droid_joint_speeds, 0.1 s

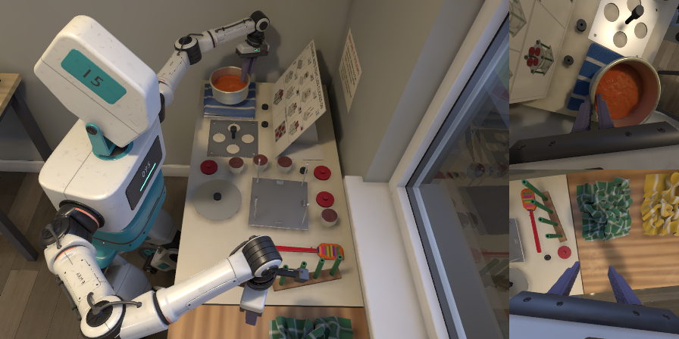R joints 115 37 -97 77 -72 103 -140, 520 -240 237, 0 0 -100, 0 -100 0, 68. L joints 83 92 -74 50 84 -109 -87, 232 729 104, -15 -14 -98, -70 -68 20, 13. Torso joints 252. Base. Camera 558 -571 1172, -12 61 -78, 97 25 5

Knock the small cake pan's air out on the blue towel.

[0.00, -0.02, 0.00, -0.02, 0.00, 0.00, 0.01, 0.47, 0.00, -0.02, -0.01, -0.05, -0.01, 0.01, -0.03, 0.64, 0.000, 0.000, 0.000, 0.00]
